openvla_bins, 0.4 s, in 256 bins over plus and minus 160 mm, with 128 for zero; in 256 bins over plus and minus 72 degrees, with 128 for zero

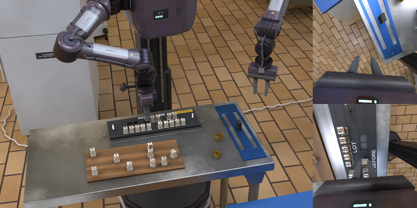R -41 46 1861, 4 83 55, -18 -54 82, 15. L 432 -51 1845, 4 83 55, -92 -18 34, 34. Base. Camera 1118, -4 -83 -55

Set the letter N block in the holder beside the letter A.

127 129 128 128 128 128 0 128 128 128 128 128 128 79 128 128 128
